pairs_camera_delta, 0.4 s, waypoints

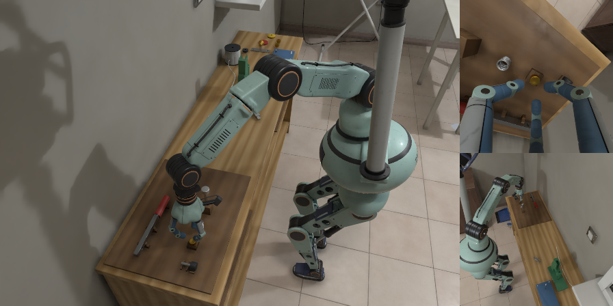R -119 244 1102, 1 78 62, -24 60 -76, 35, tips 0 -31 146, 20 11 145, -20 11 145. Base. Camera 1018, -2 -72 -70

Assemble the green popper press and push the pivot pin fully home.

position x=-1 y=+6 z=+5 rotation rx=-0.4 ry=-0.4 rz=+0.4 grip=+6 thumb thumb_x=+0 thumb_y=+3 thumb_z=+1 index index_x=+5 index_y=+3 index_z=+2 middle middle_x=-5 middle_y=+3 middle_z=+2 | base forward=+0 left=+0 turn_left=+0.0
